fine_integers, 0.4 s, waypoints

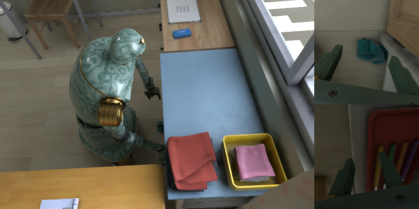R 484 -253 207, 33 -16 -93, 91 32 26, 40. L 333 268 278, 16 -1 -99, 98 -11 16, 75. Base. Camera 487 -721 1695, -8 55 -83, 100 5 -6
48392,-25327,20705,16442,22315,892,3972,33277,26784,27778,22591,20117,1671,7529,0,0,0

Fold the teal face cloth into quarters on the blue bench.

51779,-24966,20105,18728,20603,1092,3961,33205,26766,27737,22591,20116,1670,7529,-4,-11,2
